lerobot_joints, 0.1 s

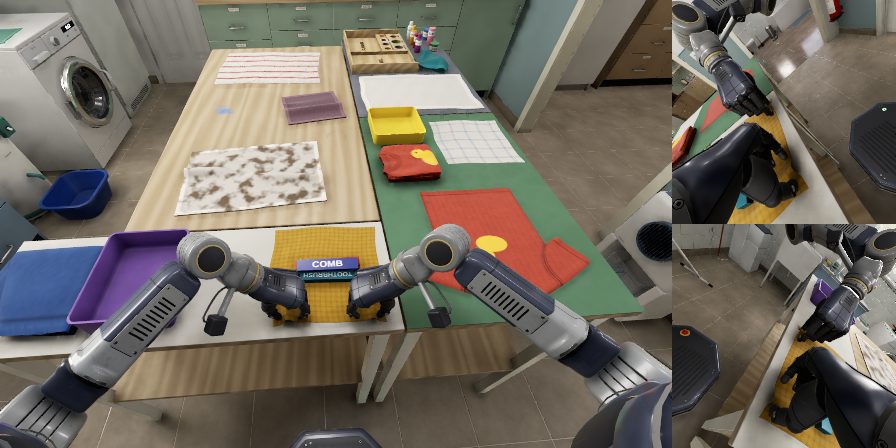R joints 58 47 -93 102 74 -72 -50, 372 -84 15, 0 -1 -100, 0 100 -1, 21, tips 15 21 124, 15 70 125, 7 44 74, -10 40 66, -22 39 59. L joints 56 41 -87 101 70 -77 -52, 377 78 15, 0 1 -100, 0 100 1, 19, tips 15 -23 125, 15 -69 125, 6 -43 74, -10 -40 66, -21 -39 59. Torso joints 623. Base. Camera 108 -4 621, 65 -3 -76, -5 -100 0
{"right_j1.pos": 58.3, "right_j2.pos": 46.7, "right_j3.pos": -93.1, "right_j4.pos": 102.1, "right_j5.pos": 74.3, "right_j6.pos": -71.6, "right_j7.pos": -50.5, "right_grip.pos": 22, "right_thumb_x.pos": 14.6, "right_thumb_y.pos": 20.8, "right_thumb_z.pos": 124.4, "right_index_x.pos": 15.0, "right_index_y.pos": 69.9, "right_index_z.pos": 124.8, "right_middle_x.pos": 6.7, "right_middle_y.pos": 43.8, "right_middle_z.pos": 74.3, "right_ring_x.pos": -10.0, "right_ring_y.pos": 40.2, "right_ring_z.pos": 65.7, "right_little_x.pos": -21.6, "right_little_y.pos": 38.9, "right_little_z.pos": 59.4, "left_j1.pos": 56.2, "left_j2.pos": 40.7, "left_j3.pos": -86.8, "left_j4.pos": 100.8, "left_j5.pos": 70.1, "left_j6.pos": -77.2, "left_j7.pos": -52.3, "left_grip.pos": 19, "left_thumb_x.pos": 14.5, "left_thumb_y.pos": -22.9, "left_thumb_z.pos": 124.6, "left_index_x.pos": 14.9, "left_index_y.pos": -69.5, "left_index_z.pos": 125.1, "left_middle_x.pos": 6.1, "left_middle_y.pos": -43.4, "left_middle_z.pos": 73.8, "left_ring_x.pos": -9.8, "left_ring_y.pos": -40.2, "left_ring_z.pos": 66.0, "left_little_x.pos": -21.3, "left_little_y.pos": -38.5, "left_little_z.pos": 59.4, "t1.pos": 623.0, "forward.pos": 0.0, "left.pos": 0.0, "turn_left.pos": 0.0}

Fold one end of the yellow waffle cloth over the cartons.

{"right_j1.pos": 57.6, "right_j2.pos": 46.6, "right_j3.pos": -93.1, "right_j4.pos": 101.4, "right_j5.pos": 74.0, "right_j6.pos": -71.4, "right_j7.pos": -50.4, "right_grip.pos": 18, "right_thumb_x.pos": 14.7, "right_thumb_y.pos": 21.8, "right_thumb_z.pos": 124.4, "right_index_x.pos": 15.0, "right_index_y.pos": 66.9, "right_index_z.pos": 125.8, "right_middle_x.pos": 6.7, "right_middle_y.pos": 43.9, "right_middle_z.pos": 73.9, "right_ring_x.pos": -10.0, "right_ring_y.pos": 40.2, "right_ring_z.pos": 65.5, "right_little_x.pos": -21.3, "right_little_y.pos": 38.9, "right_little_z.pos": 59.3, "left_j1.pos": 55.6, "left_j2.pos": 40.7, "left_j3.pos": -86.9, "left_j4.pos": 100.3, "left_j5.pos": 69.6, "left_j6.pos": -77.1, "left_j7.pos": -52.0, "left_grip.pos": 2, "left_thumb_x.pos": 14.5, "left_thumb_y.pos": -28.9, "left_thumb_z.pos": 124.6, "left_index_x.pos": 14.9, "left_index_y.pos": -65.5, "left_index_z.pos": 125.1, "left_middle_x.pos": 6.0, "left_middle_y.pos": -43.5, "left_middle_z.pos": 74.0, "left_ring_x.pos": -9.8, "left_ring_y.pos": -40.1, "left_ring_z.pos": 65.8, "left_little_x.pos": -20.8, "left_little_y.pos": -38.7, "left_little_z.pos": 58.9, "t1.pos": 622.4, "forward.pos": 0.0, "left.pos": 0.0, "turn_left.pos": 0.0}
